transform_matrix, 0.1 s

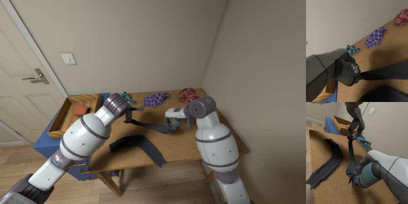R 561 -157 952, -1 -1 -100, 74 67 -1, 0, tips 22 51 152, 30 70 154, 6 69 153. L 650 93 953, 0 0 -100, -100 -8 0, 0, tips 22 -53 151, 31 -71 154, 7 -68 152. Base. Head -6 41. Camera 166 -8 1506, 75 -8 -66, -10 -99 0
right matrix: -0.668 0.744 -0.007 0.561 0.744 0.668 -0.007 -0.157 -0.001 -0.010 -1.000 0.952; gripper: 0.000; thumb: 0.022 0.051 0.152; index: 0.030 0.070 0.154; middle: 0.006 0.069 0.153
left matrix: 0.078 -0.997 -0.004 0.650 -0.997 -0.078 -0.001 0.093 0.000 0.004 -1.000 0.953; gripper: 0.000; thumb: 0.022 -0.053 0.151; index: 0.031 -0.071 0.154; middle: 0.007 -0.068 0.152
base: 0.000 0.000 0.000
head: -0.101 0.720

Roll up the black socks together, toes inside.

right matrix: -0.641 0.767 -0.006 0.559 0.767 0.641 0.001 -0.126 0.005 -0.004 -1.000 0.947; thumb: 0.024 0.071 0.143; index: 0.029 0.056 0.149; middle: 0.007 0.064 0.151
left matrix: 0.090 -0.996 -0.002 0.650 -0.996 -0.090 0.008 0.123 -0.008 0.002 -1.000 0.948; thumb: 0.024 -0.070 0.143; index: 0.029 -0.056 0.148; middle: 0.007 -0.066 0.151
